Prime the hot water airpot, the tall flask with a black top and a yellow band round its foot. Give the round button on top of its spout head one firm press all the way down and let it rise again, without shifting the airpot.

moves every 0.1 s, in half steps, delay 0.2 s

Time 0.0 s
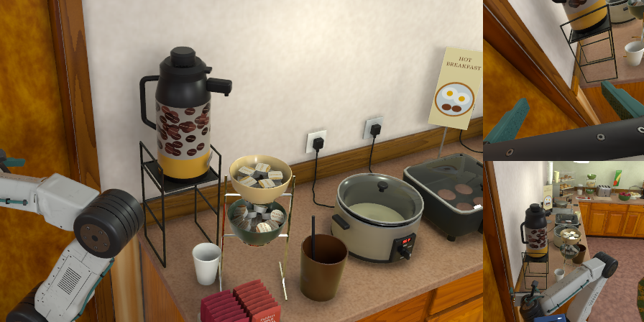C532 R377713560557541571568524431110

hold
R506500500
R516502498499502498500
R533506497499506496500
R550508497497510497500
R569508496496512495500
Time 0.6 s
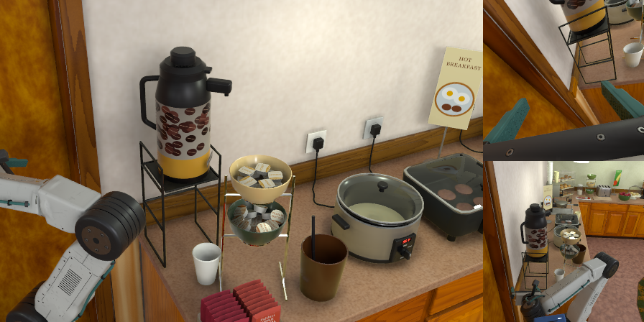C532 R381714560559540570567522430110

R586512493495514493500
R597514493493516494500
R604514490493518494500
R602512491493518494500
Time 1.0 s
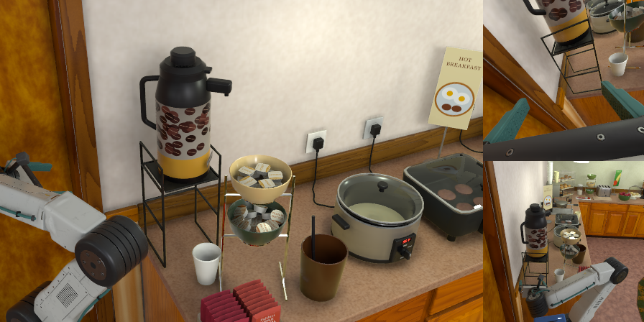C532 R399716559568541561560517422110

R594512492491516495500
R586510493491516495500
R581510493494516496500
R579510494494514496500
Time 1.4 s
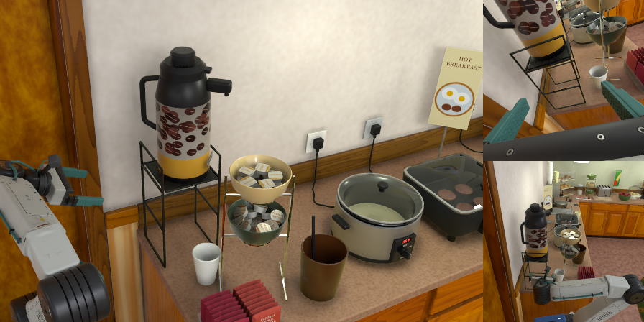C532 R420719557577541549550510414110

R582510495494514496500
R582510495494514496500
R582510495492514497500
R586512493494514496500
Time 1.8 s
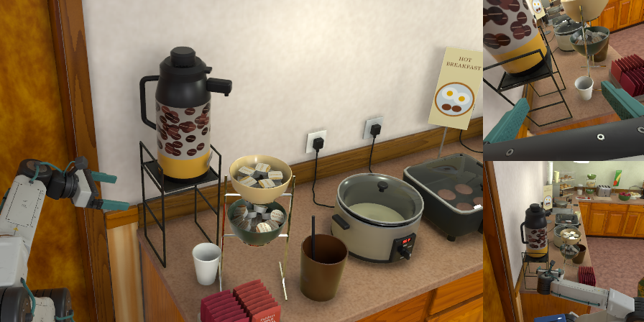C532 R438722556583541538540504409110

R589514492496516495500
R581514493499516496500
R567512495499514498500
R550508495501510497500
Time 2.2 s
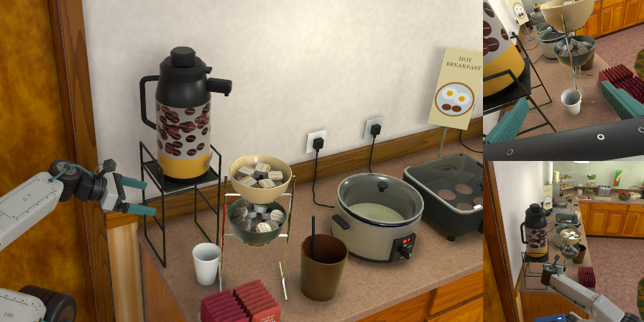C532 R457725554587540527529500404110

R533506497501506497500
R517502500
R504500500500502500500
hold
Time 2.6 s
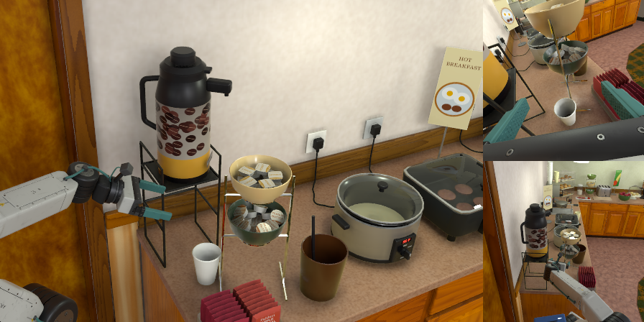C532 R465726554589539522524500403110

R500500500
hold
R500508500504502505500
R500520500508506510500
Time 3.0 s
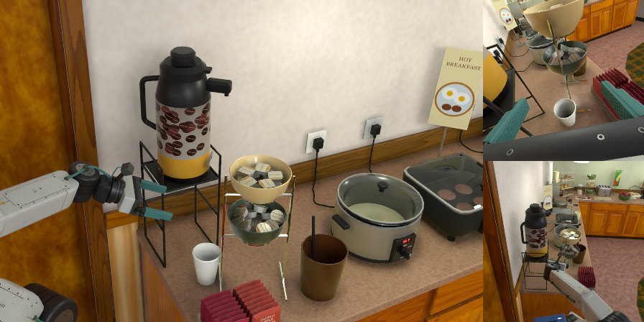C532 R465726554589539522524500403110

R499536498516512517500
R499552496525516524500
R496566495532524532500
R493578494540532540495
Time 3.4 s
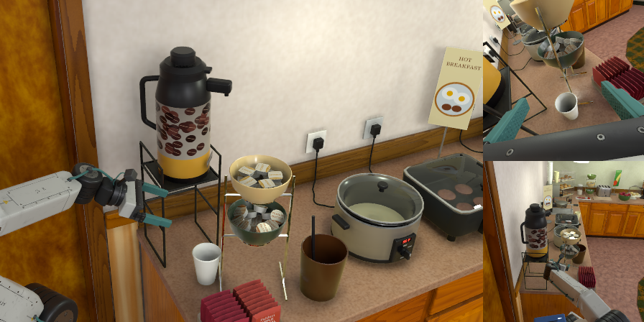C532 R464734553586548520515515402110

R490580496542536541500
R488574498542540541491
R487566499542542539500
R485562500539542538495
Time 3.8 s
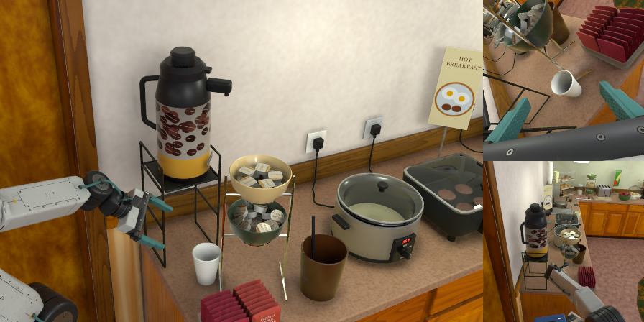C532 R462751552573566517480544413101

R485558500538544536500
R486554503538548534496
R484546504537550533500
R487540505537550533495
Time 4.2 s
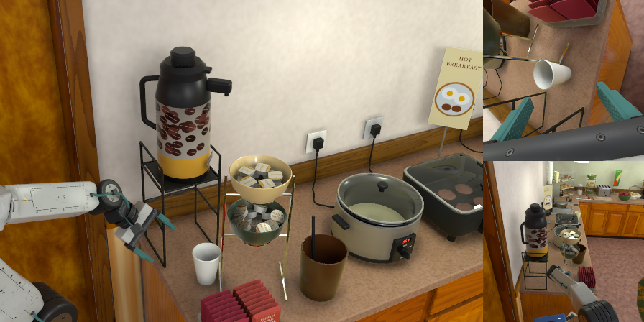C532 R459764553558580516440555442092

R488536507535550533500
R491534510534552531496
R491530510534554530500
R491526510532554530496
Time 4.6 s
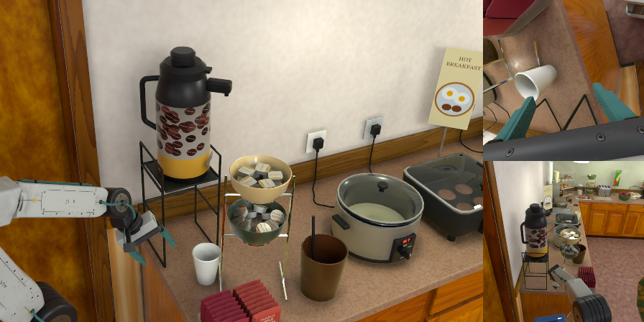C532 R457772554544588519413547487083

R494522511531554528500
R498520512530556527495
R499518509530556527500
R500516511531556528495
